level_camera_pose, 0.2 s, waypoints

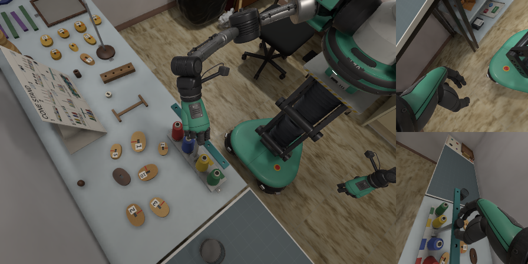R 50 640 288, 1 100 1, 30 0 -95, 32, tips 15 24 124, 24 70 126, 6 70 125, -10 40 64, -22 40 57. L 762 982 193, 30 94 14, 86 -33 38, 30, tips 15 -24 124, 24 -69 125, 7 -69 126, -10 -40 66, -22 -39 59. Base. Camera 1698, 7 91 41, 100 -7 0
R513660322501600501530500405032t500500500i500500500m500500500r500500500l500500500 L691745298530594514586467538030t500500500i500500500m500500500r500500500l500500500 B500500500

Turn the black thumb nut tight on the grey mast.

R513660322501600500541500409032r500500501l500500502 L691745298530594514586467538031
